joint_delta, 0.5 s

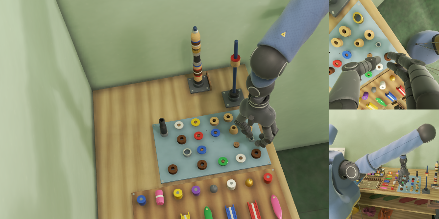R joints -17 120 0 133 -57 9 -2, 484 -506 81, -1 1 -100, -79 61 2, 15, tips 0 -20 177, 15 18 178, -15 18 178. Torso joints 569. Base. Camera 696 201 1220, 5 -60 -80, -99 6 -11

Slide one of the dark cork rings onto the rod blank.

R439505534513520468531522t500489500i500511500m500511500 B500500500
